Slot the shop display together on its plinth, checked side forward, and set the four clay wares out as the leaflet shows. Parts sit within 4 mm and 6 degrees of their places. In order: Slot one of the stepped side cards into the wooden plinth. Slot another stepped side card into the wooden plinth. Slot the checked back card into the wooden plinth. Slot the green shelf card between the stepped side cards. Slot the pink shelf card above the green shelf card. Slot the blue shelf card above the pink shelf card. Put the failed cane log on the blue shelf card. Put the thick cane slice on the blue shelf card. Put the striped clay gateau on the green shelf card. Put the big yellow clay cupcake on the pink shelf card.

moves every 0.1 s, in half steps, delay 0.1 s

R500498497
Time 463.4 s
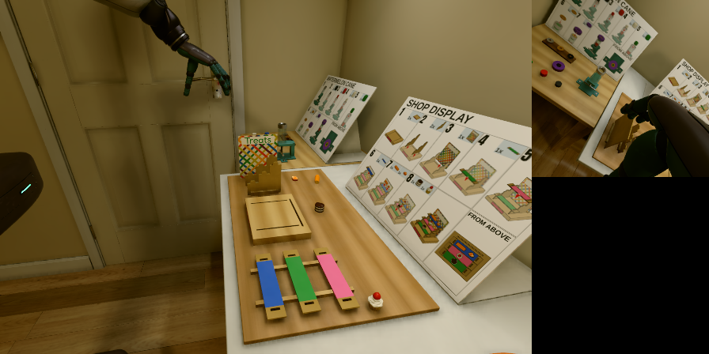C527 R455534455500600500598500518096t515488623i521606624m504606625r487607622l472604602e376456379

B505500500
B518500500
R501500498 B534499500
B544499500
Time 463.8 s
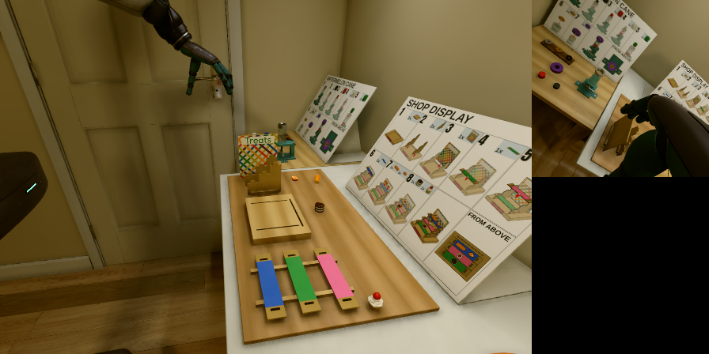C527 R459533456500600500598500518096t515488623i521606624m504606625r487607622l472604602e380456379

B545499500
B536500500
B520500500
hold
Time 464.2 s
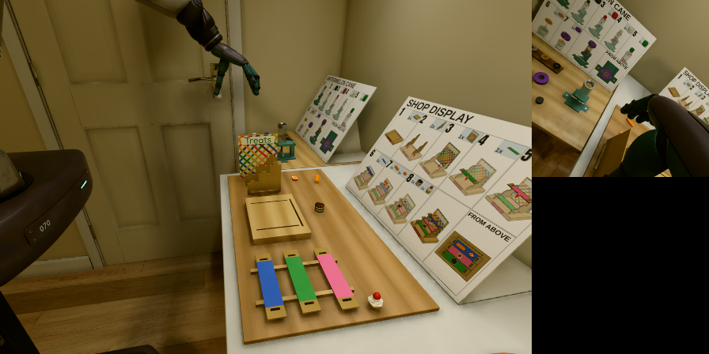C527 R478534459500600500598501518096t515488623i521606624m504606625r487607622l472604602e397456383

hold
hold
hold
hold
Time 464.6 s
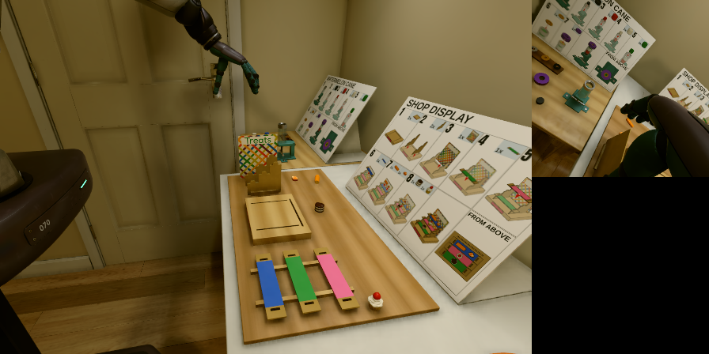C527 R476533459500600500598500518096t515488623i521606624m504606625r487607622l472604602e398456383

hold
hold
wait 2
Ri501500500r500489501l500498501
Ri502500500m501500500r500458494l502476507
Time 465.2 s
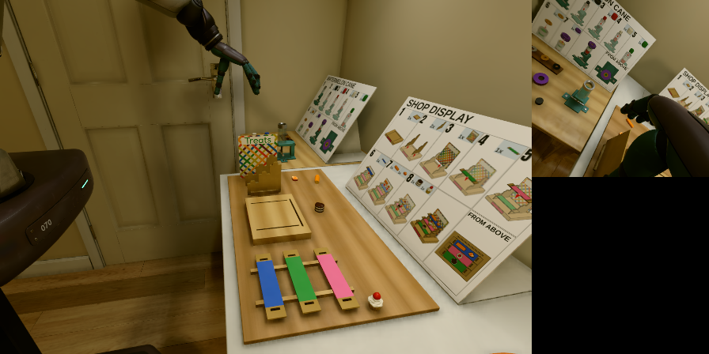C527 R477534459500600500598500518096t515488623i521606624m504606625r487606622l472604602e399456383

Ri502500500m502500500r502437467l506446496
Rm502500500r503450448l507440468
Rl505463455
Rl501489465
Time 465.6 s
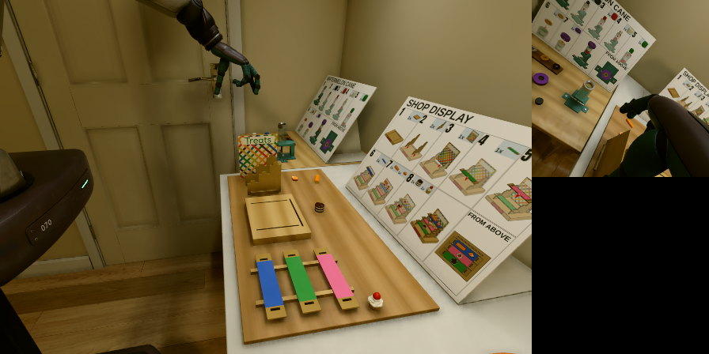C527 R477534459500600500598500518096t515488623i523606624m506606625r490540580l478541586e399456383

Rl500500486
Rt500501500i500499500m500499500r500501495l500501494
R502502494500496500500t500512501i500485501m500488500
R506506487500490500500
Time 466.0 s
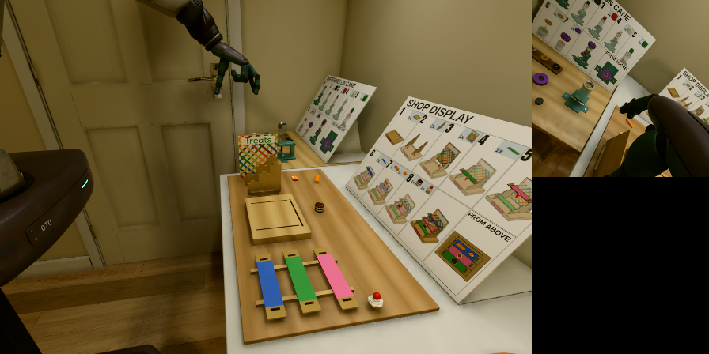C527 R477534459500600500598500518096t515489623i523604625m506605625r490540568l478539561e399456383

R514514476500480500500t500514501i501487500m500488500
R521522463500468500500t500512500i501489500m500488500
R526530454500458500500t500513500i500488500m500488500
R528534448500452500500t500513500i500488500m500488500
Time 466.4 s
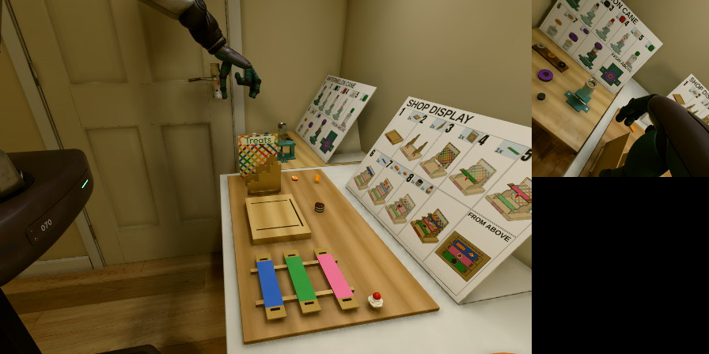C527 R480536455500600499595500531064t515507624i524585625m506588625r490540566l479539560e401454380

R531536445503450500500t500512500i500488500m500488500
R532536444503450500500t500510500i500488500m500488500
R532538444503450500500t500509500i500488500m500488500
R531536445500450500500t500509500i500495500m500488500
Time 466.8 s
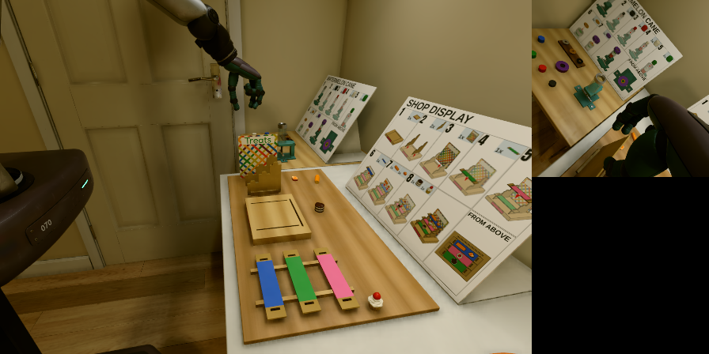C527 R485543447500600500583500556035t515521625i524569626m506572625r490540566l479539560e411448372

R532536446500448500500t500509500i500495500m500495500
R532536446501448498500t500504500m500496500
R533536445501448498500i500499500m500499500
R532534444503448500500t500506498i499496499m500495498r500500499l500500499
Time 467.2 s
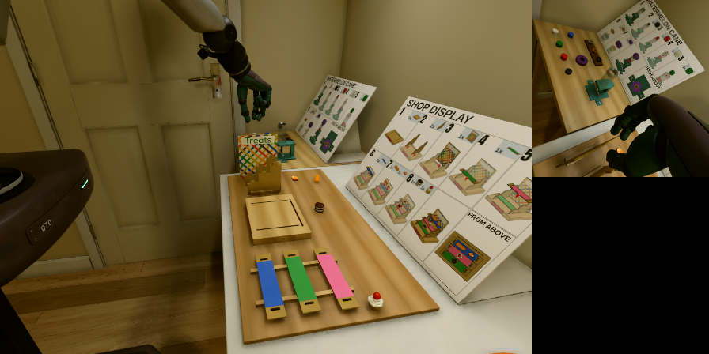C527 R490550438500600499563501577019t515529625i524563626m506564626r490540566l479539560e428445361

R532534444502448501500t500501500i500499500m500499500l501500500
R533536445502448501500t500507498i499496499m500497499r500500499l500500499
R532536446502448501500t501511497i499495498m500495498r500500497l501500497
R531538448503448500500t500499500i500502500m500501500r500500501l500500501
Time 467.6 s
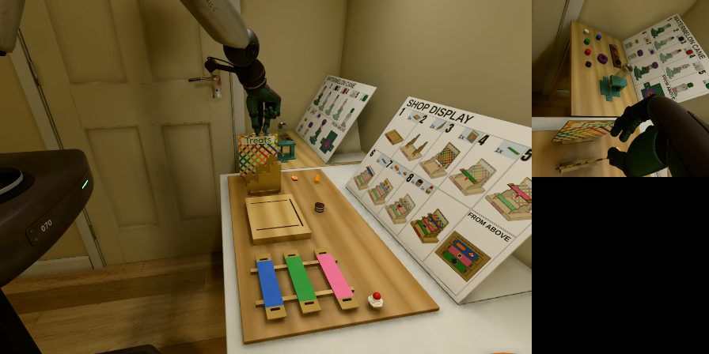C527 R496556429500600499538501593011t515534623i523560625m506561625r490540565l479539559e448449346

R531540448503450500500i501504501l500500501
R530544450503450500500t499493502r500500502
R530544452502450501500
R529544454502450501500
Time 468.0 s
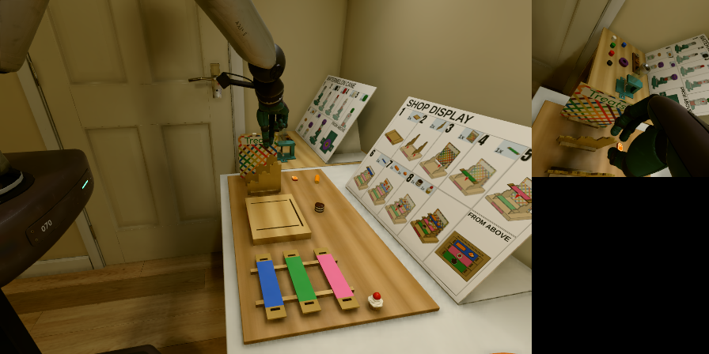C527 R501563421500600500510500599015t515532624i524562625m506562625r490540566l479539559e464459332

R525538459500458500500
R519532466500466500500
R510520477500478500500
hold
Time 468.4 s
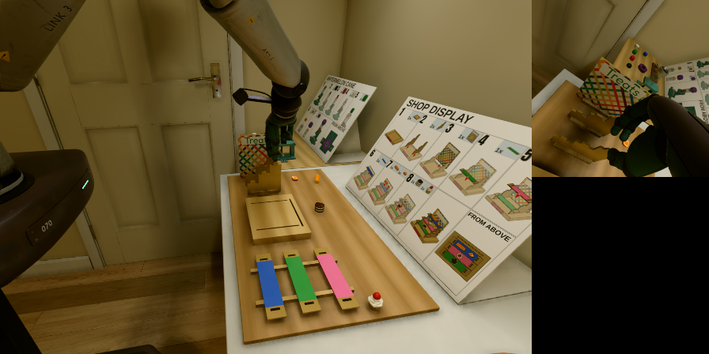C527 R505570415500600500487500599016t515531624i524562625m506562625r490540566l479539559e474470324

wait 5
R498498496
hold
hold
R497498498
hold
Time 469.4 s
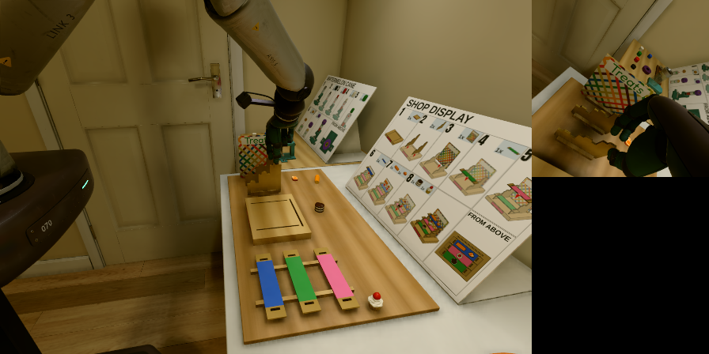C527 R505570414500600500483500599016t515531624i524562625m506562625r490540566l479539559e475472323

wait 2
R500508497
R500522497
R500534497
R498540499
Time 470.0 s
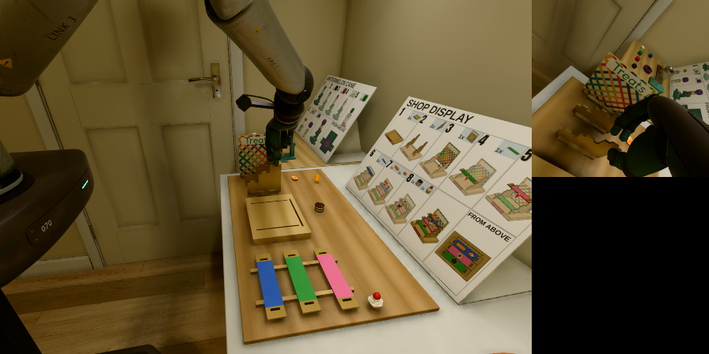C527 R505573414500600500483500599016t515531624i524562625m506562625r490540566l479539559e476473323

R497536498
R497526498
R497516498
hold
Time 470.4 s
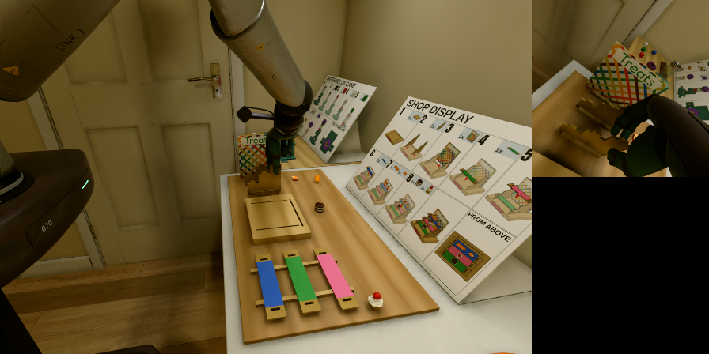C527 R505578414500600500484500599016t515531624i524562625m506562625r490540566l479539559e478476323

hold
R498498499
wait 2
Rt500505500i500496500m500496500
hold
Ri500495500m500496500
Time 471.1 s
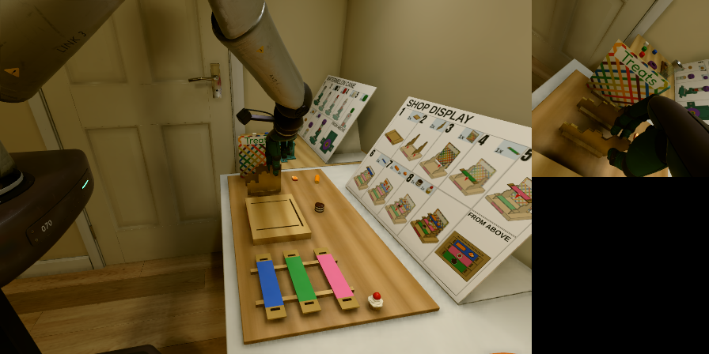C527 R505579414500600500484500599014t515532624i524561625m506562625r490540566l479539559e478477323

Rt500504500i500495500m500496500
Ri500495500m500496500
Rt500504500i500495500m500496500
Rt500504500i500495500m500496500
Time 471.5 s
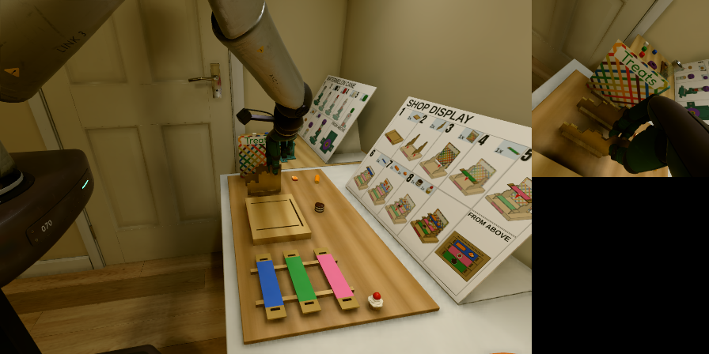C527 R505579414500600500484500599002t515538624i524555626m506556625r490540566l479539559e478477323

Rt500499500i500499500m500495500
Rt500503499i499498499m500500499r500500499
Rm500501499r500501498l500500498
hold
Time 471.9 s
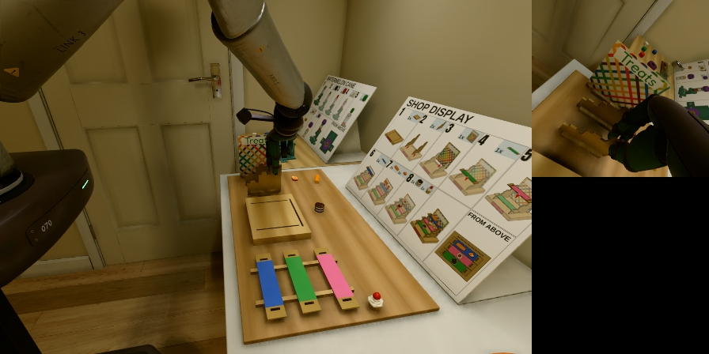C527 R505579414500600500484500599001t515537625i524553626m506553625r490540566l479539559e478477323

Rr500500498
hold
hold
R500480497
R501462493
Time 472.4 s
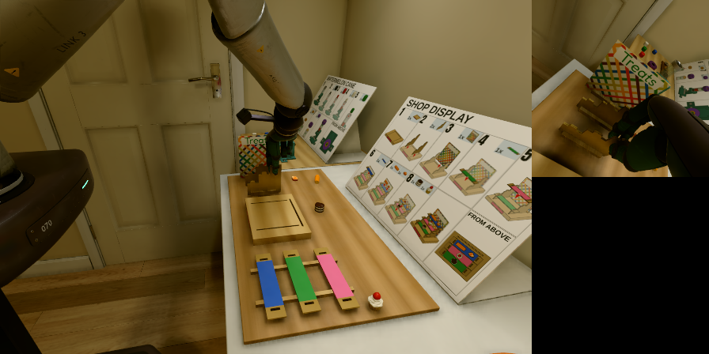C527 R505579414500600500484500599001t515538625i524553626m506555625r490540563l478539557e478477323

R504444470
R508438442
R515446407
R519464382
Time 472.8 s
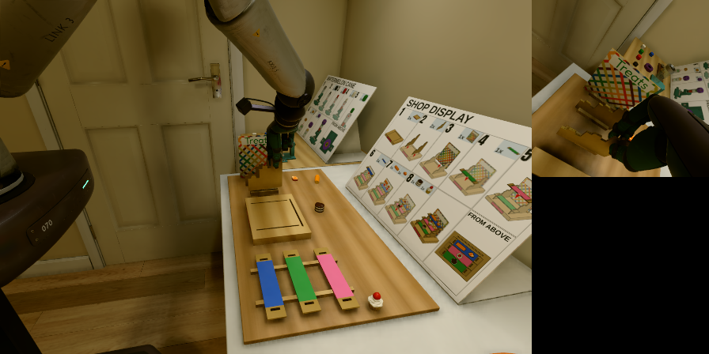C527 R506572410500600500484500599001t515538624i524553626m506555625r490540563l478539557e475472320

R520486365
R521504358
R521514361
R520518368
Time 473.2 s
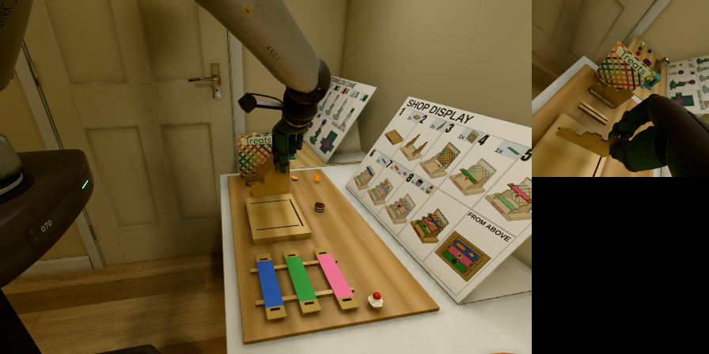C527 R509568390501600500484500599001t515538624i524553626m506555625r490540563l478539557e471469305

R516514390
R512510417
R507506449
hold
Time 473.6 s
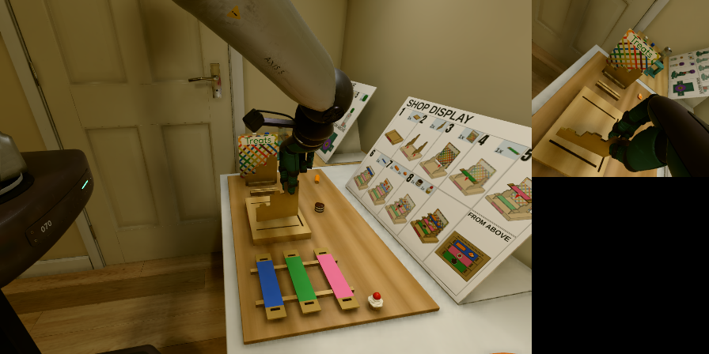C527 R512570371500600501484499599001t515538624i524553626m506555625r490540563l478539557e468471292

hold
hold
hold
R499500502500504500500
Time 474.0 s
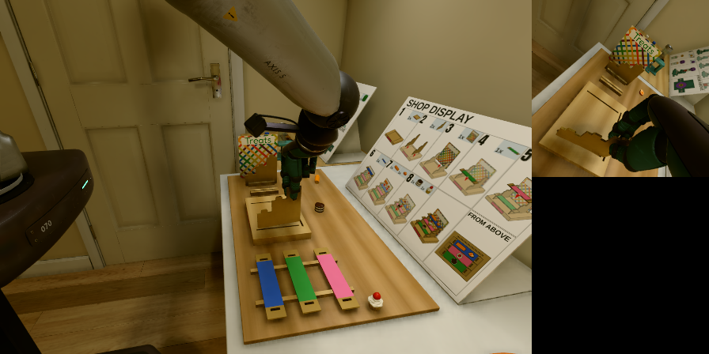C527 R513571368500600500484500599001t515538624i524553626m506555625r490540563l478539557e467471291

R499502502502506501500
R499506502503510502500
R497508500503512502500
R497510500503510502500
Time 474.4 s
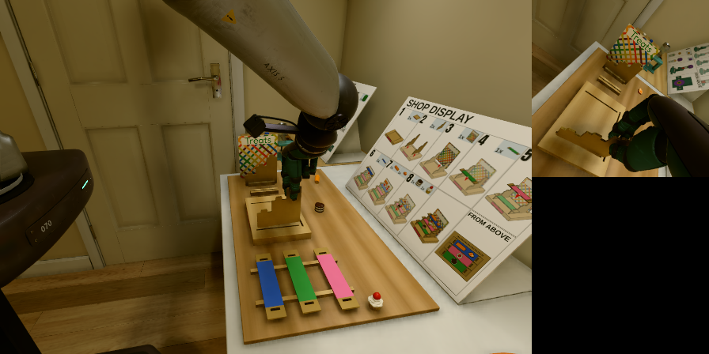C527 R513572368499600501487499599001t515538624i524553626m506555625r490540563l478539557e468471290

R497512500502508501500
R497510500
hold
hold
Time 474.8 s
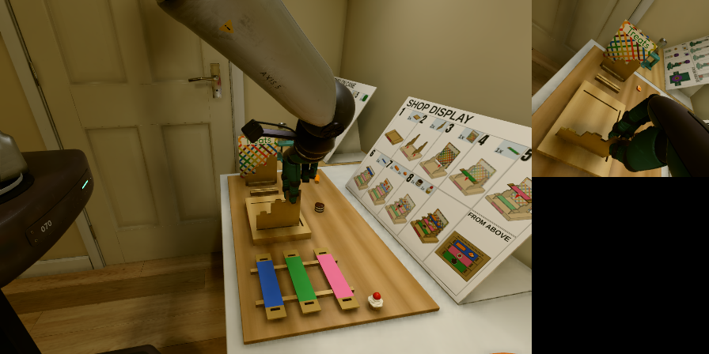C527 R513574368498600502491498600001t515538624i524553626m506555625r490540563l478539557e468472290

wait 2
R500500500
R500504500
R500508500
R498512499
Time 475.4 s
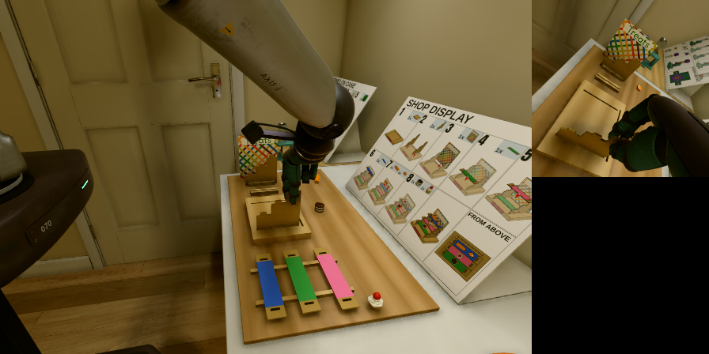C527 R513574369498600502492498600001t515538624i524553626m506555625r490540563l478539557e468472290

R498514499
R497516500
R497516500
R497512500
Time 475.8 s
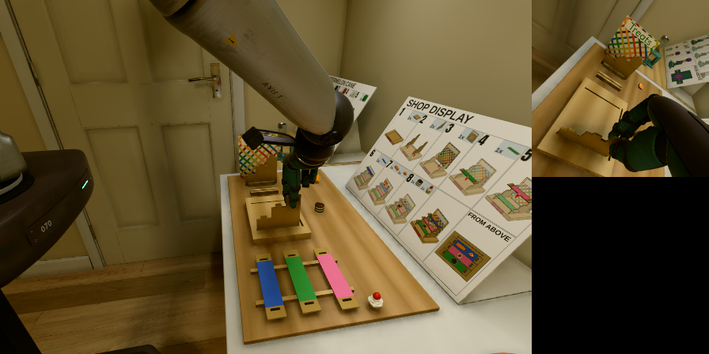C527 R513577369498600502492498600001t515538624i524553626m506555625r490540563l478539557e469474290

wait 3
Rt501501500i500499500
Rt500499500i500501500m500499500
Rt500498500i500502500m500502500
Rt500496500i500505500m500505500
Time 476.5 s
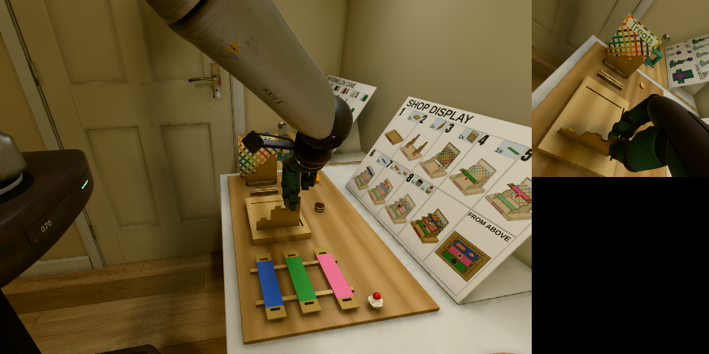C527 R513578369498600502492498600001t515537625i524554626m506555625r490540563l478539557e470475290

Rt500493500i500509500m500508500r500500501l500500501
Rt500495500m500505500r500500502
Ri500504500l500500502
hold
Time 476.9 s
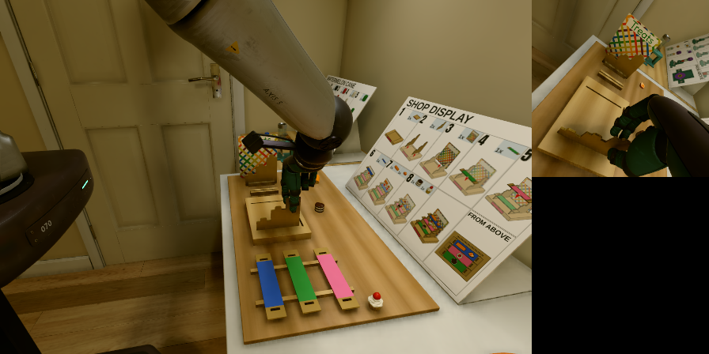C527 R513578369498600502492498600015t515532625i524562626m506562625r490540565l478539558e470475290

Rr500500501l501500501
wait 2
R498488499
R498474499
R498446499
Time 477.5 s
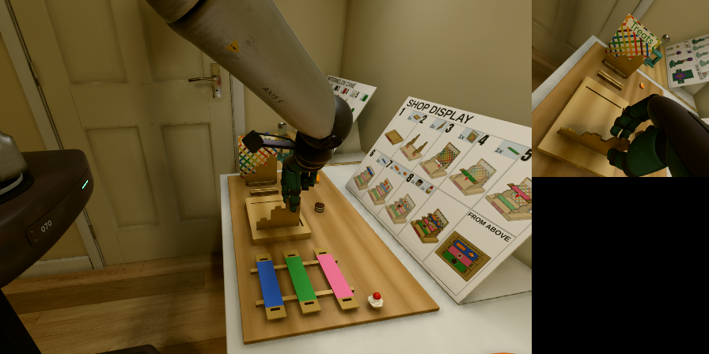C527 R513577369498600502492498600015t515531625i524562626m506562625r490540566l479539559e470475290

R495426506
R491434541500498500500
R484456582500496500500
R479478613498494499500
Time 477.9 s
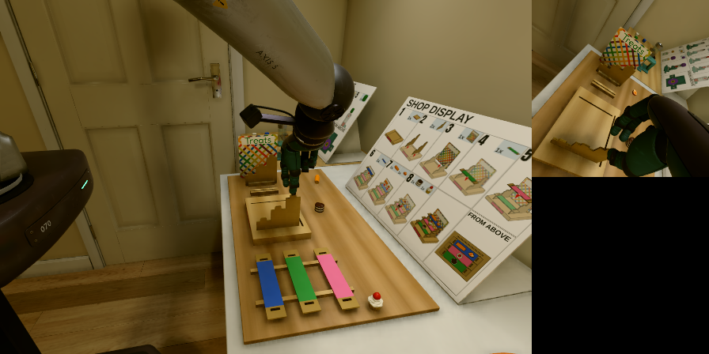C527 R512567372499600502491498600015t515531625i524562626m506562625r490540566l479539559e466469291

R477490629498494499500
R474496635500494497500
R475500638500494497500
R472506639
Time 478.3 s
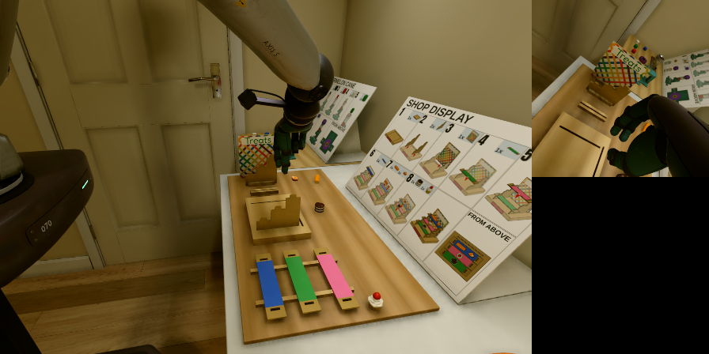C527 R509566393499600501488499599015t515531625i524562626m506562625r490540566l479539559e470468304

R473510637500496497500
R474514633500496497500
R477516622501496498500
R480516599501496498500
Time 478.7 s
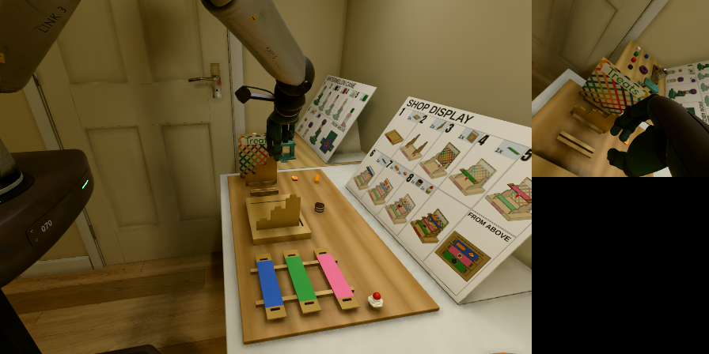C527 R505568415500600500485500599015t515531625i524562626m506562625r490540566l479539559e474470321

R484514572
R491508541
hold
hold
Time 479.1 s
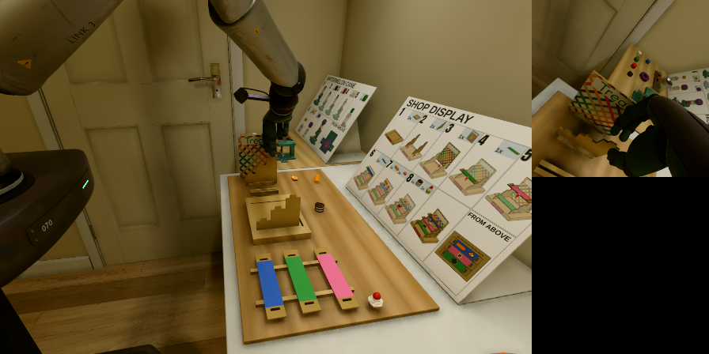C527 R503570427500600501484500599015t515531625i524562626m506562625r490540566l479539559e476474332

R498498499500500500500
hold
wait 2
R498510499
R498522499
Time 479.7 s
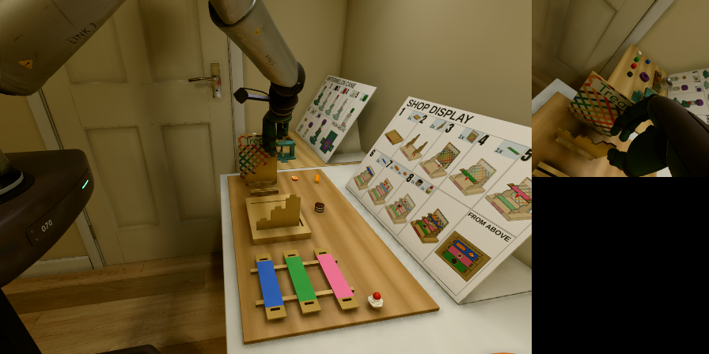C527 R503570427500600500484500599015t515531625i524562626m506562625r490540566l479539559e476474333

R498536499
R500540497
R498538496
R498528496
